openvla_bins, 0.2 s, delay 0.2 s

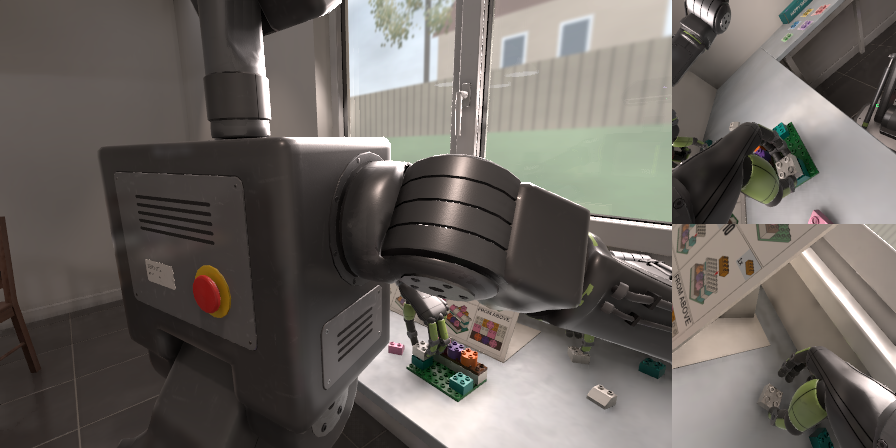R 527 249 751, 3 97 22, 27 -22 94, 44, tips 15 18 124, 24 77 125, 7 76 125, -10 40 66, -22 39 60. L 184 259 738, 4 97 23, -58 -16 80, 26, tips 15 -28 124, 23 -68 124, 5 -68 124, -10 -43 56, -22 -42 51. Base. Camera 1234, -3 -97 -22

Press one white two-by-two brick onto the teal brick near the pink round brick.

128 128 128 128 128 128 116 128 128 128 128 128 128 128 128 128 128 128 128 128 128 128 127 130 125 128 128 128 28 128 128 128 128 128 128 128 128 128 128 128 128 128 128 128 128 128 128
